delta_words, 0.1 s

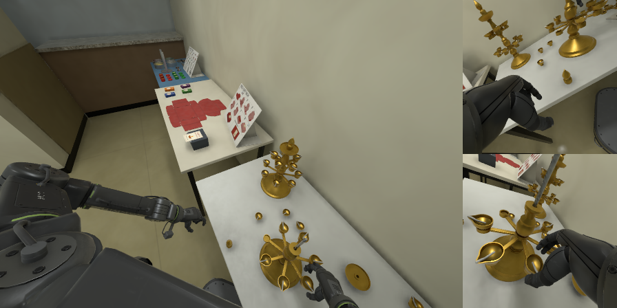R 247 637 50, -22 97 7, 30 0 95, 51, tips 12 7 105, 20 71 106, 5 71 105, -8 34 55, -18 33 50. L -143 684 234, 10 98 -19, -88 0 -48, 25, tips 13 -13 105, 13 -66 105, 5 -37 62, -9 -34 55, -18 -33 49. Base. Camera 1512, 0 72 70, 100 0 0

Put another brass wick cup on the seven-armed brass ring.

R right 8 up 25 away 19 tipaway 1 cw 3 close 1t500501500i500500500m500501500r500500500l500500500 L right 0 open 1t500500500m500500500r500500500l501500499
